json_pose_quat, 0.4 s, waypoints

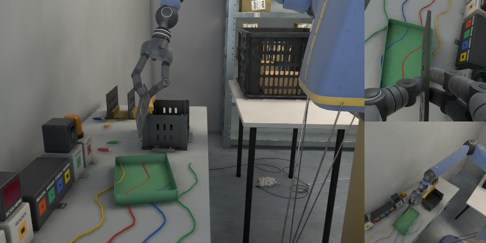R 695 262 266, 15 50 -86, 90 29 33, 0, tips 0 -10 176, 15 12 178, -15 12 178. Base. Camera 410 1340 516, 15 -94 -30, -99 -16 0
{"arm": {"position": [0.695, 0.262, 0.266], "rotation": [0.078, -0.538, -0.799, -0.258], "gripper": 0.000, "thumb": [0.000, -0.010, 0.176], "index": [0.015, 0.012, 0.178], "middle": [-0.015, 0.012, 0.178]}, "base": [0.000, 0.000, 0.000]}

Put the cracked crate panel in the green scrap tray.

{"arm": {"position": [0.718, 0.360, 0.175], "rotation": [0.073, -0.534, -0.798, -0.268], "thumb": [0.000, 0.020, 0.159], "index": [0.015, -0.011, 0.167], "middle": [-0.015, -0.011, 0.166]}}
